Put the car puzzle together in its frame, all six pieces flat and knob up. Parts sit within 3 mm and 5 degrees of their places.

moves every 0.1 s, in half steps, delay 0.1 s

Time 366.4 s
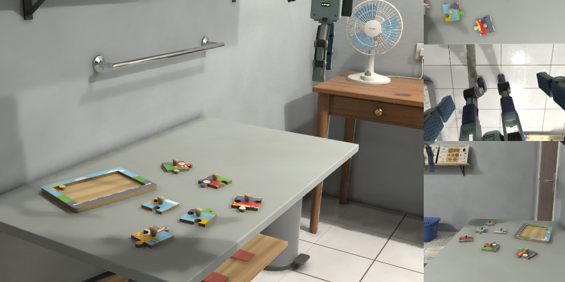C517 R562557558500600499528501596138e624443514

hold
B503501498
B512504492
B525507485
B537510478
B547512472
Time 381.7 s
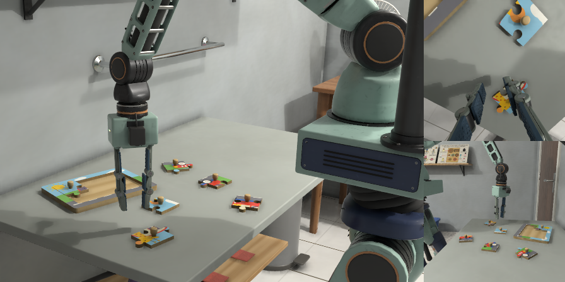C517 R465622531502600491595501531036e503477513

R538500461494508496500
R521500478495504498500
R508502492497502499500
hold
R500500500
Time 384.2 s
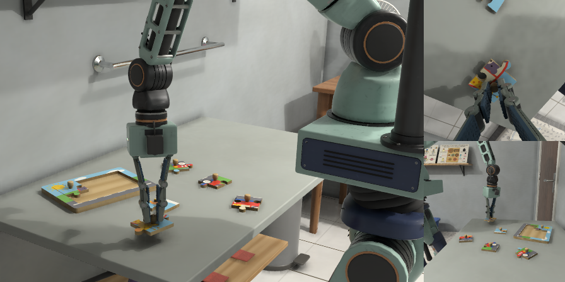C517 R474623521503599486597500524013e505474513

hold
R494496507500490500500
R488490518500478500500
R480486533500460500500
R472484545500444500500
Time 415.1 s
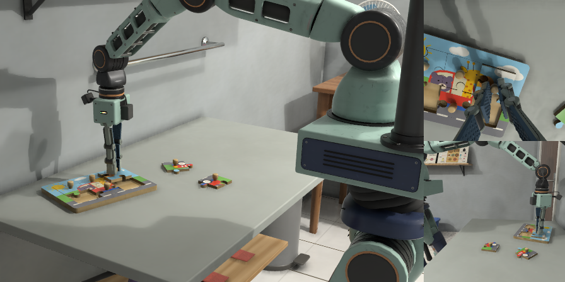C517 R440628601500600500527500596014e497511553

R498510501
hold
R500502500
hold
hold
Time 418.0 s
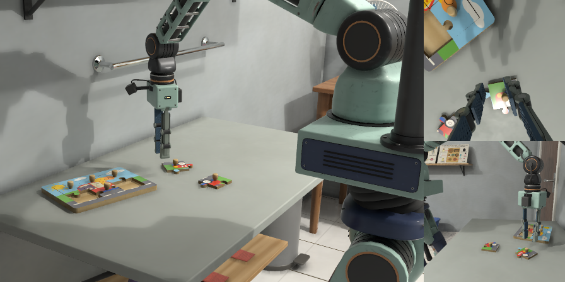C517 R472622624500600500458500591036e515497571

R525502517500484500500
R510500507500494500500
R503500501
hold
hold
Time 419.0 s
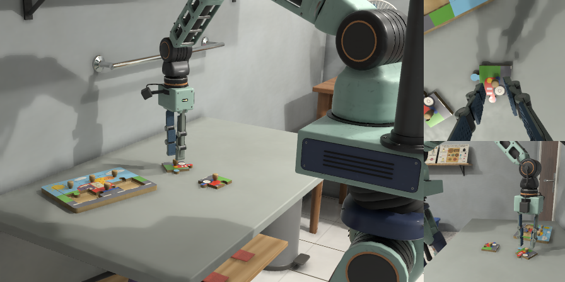C517 R478626629500600500444500583036e518500576

R498516501500500500472
R500508500
hold
R500498500
hold
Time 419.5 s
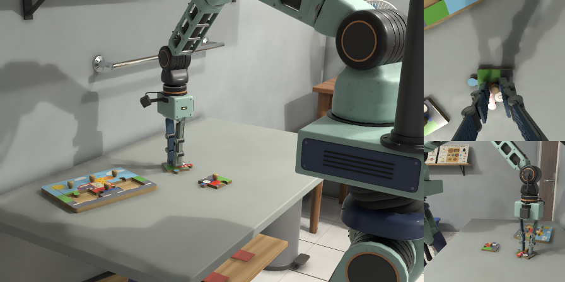C517 R477631629500600499444501583015e517503577

hold
R500496500
R500484500
R500472500
R500466500
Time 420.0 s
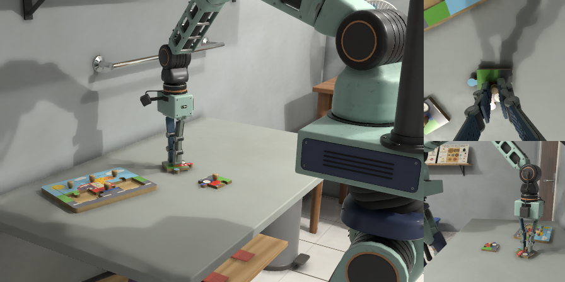C517 R477629629500600499444500583013e518502576

R500468500
R500480500
hold
hold
R498498495500510500500
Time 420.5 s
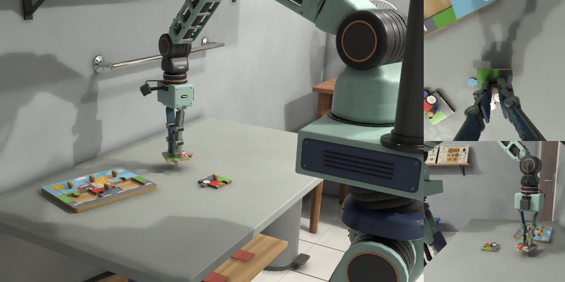C517 R477623629500600499444501583013e519498575

R493492488502524499500
R483484477502546499500
R476482467500564500500e471484460
R475484463500572500500e467486455
R472488462500574500500e468488453
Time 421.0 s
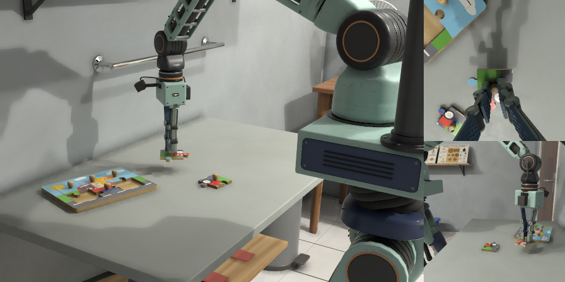C517 R474620624500600500475500597013e515495569

R471492460500578500500
R473498459500578500500
R473500459500578500500
R471500460501580502500
R473500459500578500500
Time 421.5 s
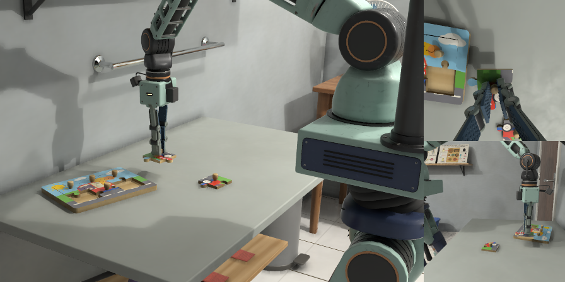C517 R467618613500600500546500589013e506493557

R473500459500578500500
R471500460500578500500
R472500462501576502500
R472500462501578502500
R473498459500578500500
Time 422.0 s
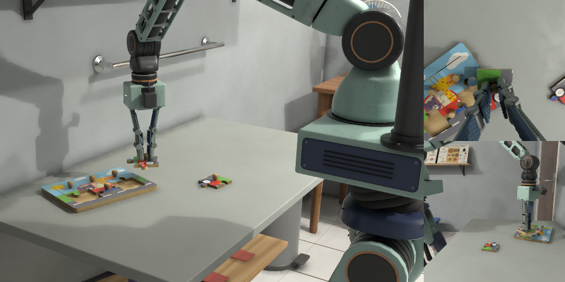C517 R459618602500600500594500533013e499494545

R473500459500578500500e476516450
R474502461500578500500
R475514463500572500500
R478528470501560502500
R487536482501536502500
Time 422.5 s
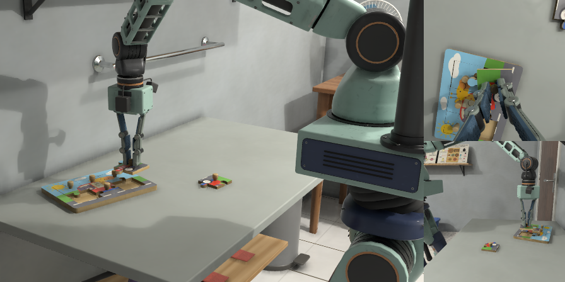C517 R452619591500600500592500462013e494499533

R495534493500514500500
R499520498
R500506500
hold
hold
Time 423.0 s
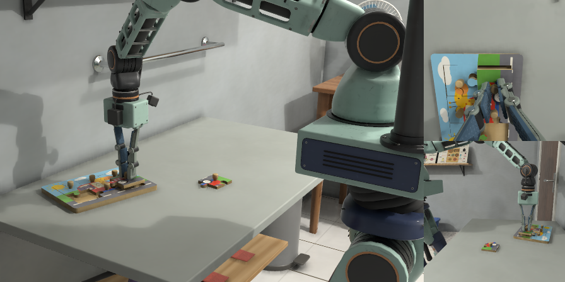C517 R451626589500600500585500447013e491504532

hold
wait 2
R502504504
R504506505
hold
R501502502
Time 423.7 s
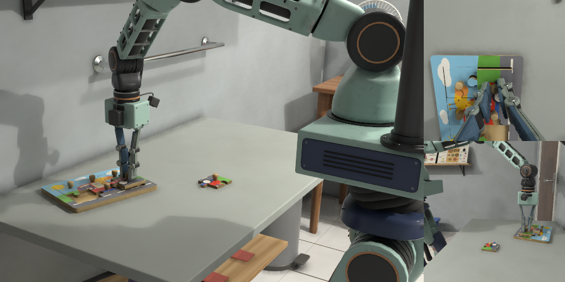C517 R451627590500600500585500447013e491504532

R501502502
R501504502
R500506500
R499510498
R500512500
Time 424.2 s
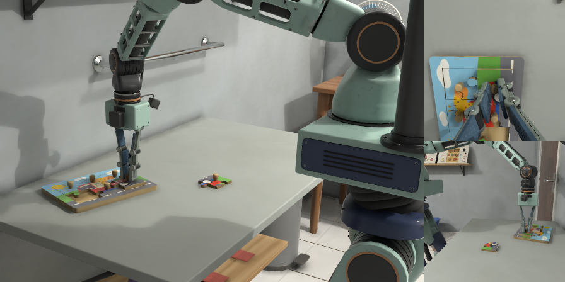C517 R451628590500600500585500447013e491505533

R500512500
R500508500
hold
hold
R500502500500500500522
hold
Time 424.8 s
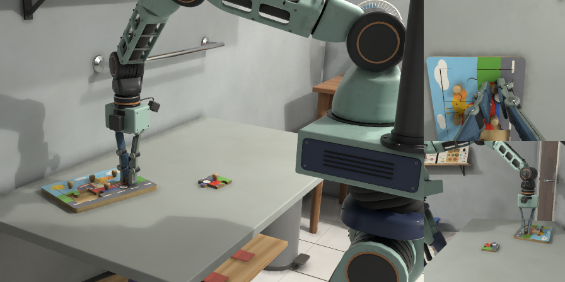C517 R451630590500600500585500447013e491506533

hold
hold
hold
hold
R500492500
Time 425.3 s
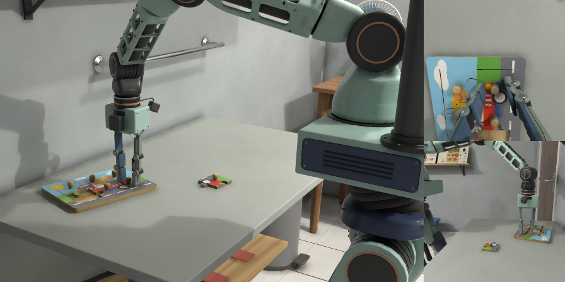C517 R451630590500600500585500447036e491506533

R500478500
R514466502
R539456509500502500500
R567462514500504500500
R590482519500504500500
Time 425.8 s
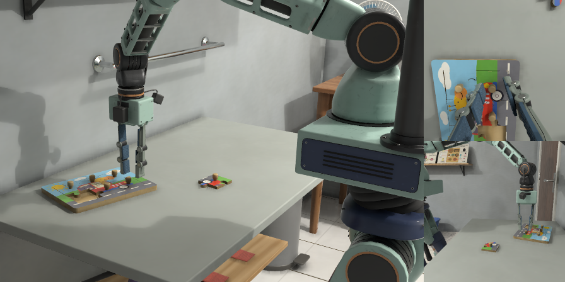C517 R455623591500600500584500446036e493499532

R599500522e521464519
R605504524499504498500
R604504522499504498500
R604504522499504498500
R599502522
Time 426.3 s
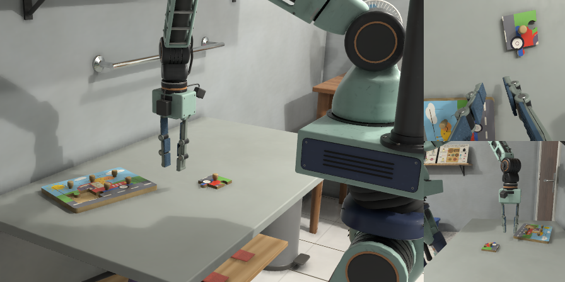C517 R482622597500600500582500443036e500488539

R597502521500504500500
R579502515
R553502511499502498500
R528502505
hold
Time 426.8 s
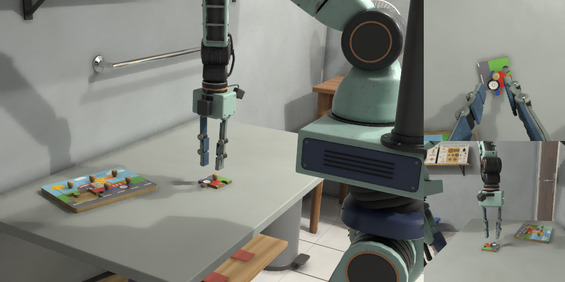C517 R505622602499600500581501441036e509482549

hold
hold
hold
hold
R501508502
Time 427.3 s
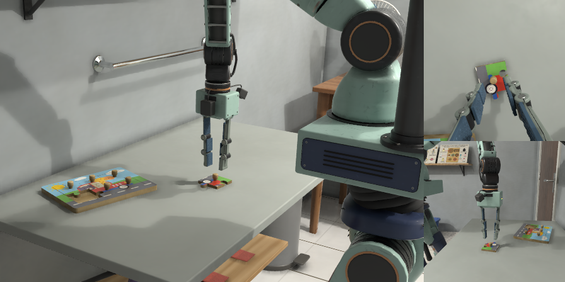C517 R506622602500600500581500441036e509482549

R501520502
R502532504
R502536505
R502528504
R498516501501500502472
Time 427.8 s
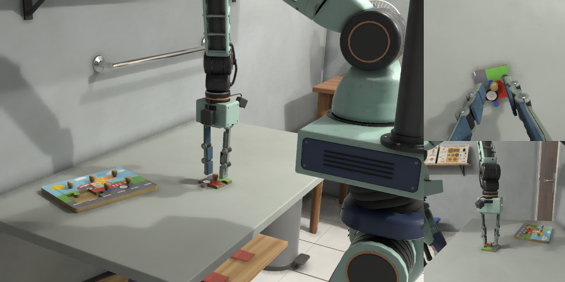C517 R506629603500600499581499441036e508486553

hold
R502500499500500500500
hold
hold
hold
